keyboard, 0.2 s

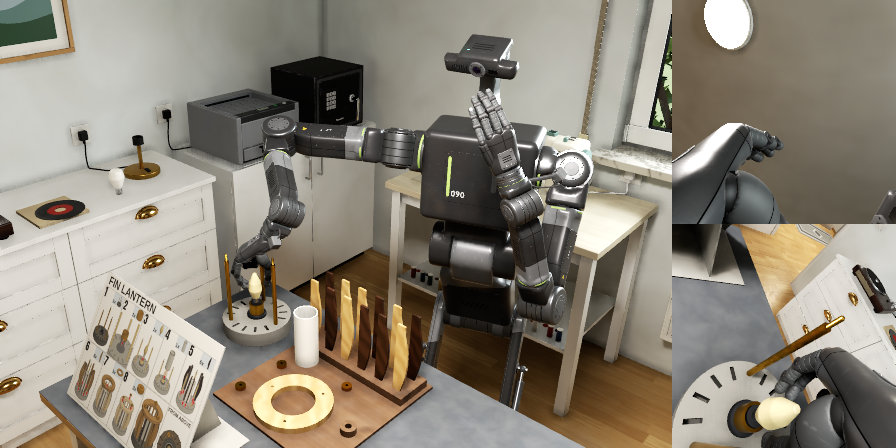R -209 905 1507, 8 99 7, -99 8 7, 40, tips 15 19 125, 23 74 125, 7 74 125, -10 40 66, -21 39 60. L 327 431 1433, -34 -53 78, 22 76 61, 96, tips 15 12 123, 21 -106 124, 4 -106 125, -13 -107 122, -28 -104 102. Base. Camera 1885, 0 44 90, 100 0 0

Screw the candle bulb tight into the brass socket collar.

R> d1 r1 q12 x5 thumb 0 5 1 index 0 -3 0 middle 0 -3 0 L> w1
